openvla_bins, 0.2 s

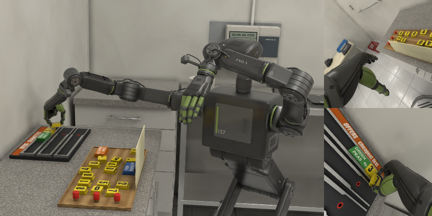R -464 63 2006, 9 89 45, -99 13 -7, 18, tips 16 24 124, 16 70 125, 7 45 63, -10 42 56, -22 42 51. L 99 25 1534, -3 96 27, 55 -21 81, 96, tips 15 12 123, 21 -106 124, 4 -106 125, -13 -107 122, -28 -104 102. Base. Camera 671, 3 -96 -27

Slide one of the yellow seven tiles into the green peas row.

115 125 149 128 155 134 7 128 128 128 128 128 128 128 128 128 128 128 128 128 128 128 128 128 128 128 128 128 255 128 128 128 128 128 128 128 128 128 128 128 128 128 128 128 128 128 128
